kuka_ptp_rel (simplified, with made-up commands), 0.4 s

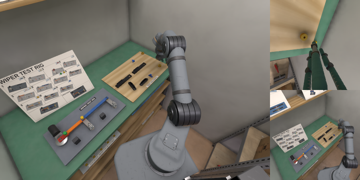R joints 51 -36 55 67 -49 47 -91, 691 -385 75, 26 -47 -84, 96 5 27, 34. Torso joints 745. Camera 10 143 731, 57 -21 -79, -35 -94 0

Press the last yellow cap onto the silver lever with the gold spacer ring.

PTP_REL {A1 0.44, A2 1.42, A3 5.34, A4 -6.18, A5 -0.66, A6 -0.96, A7 -1.60}
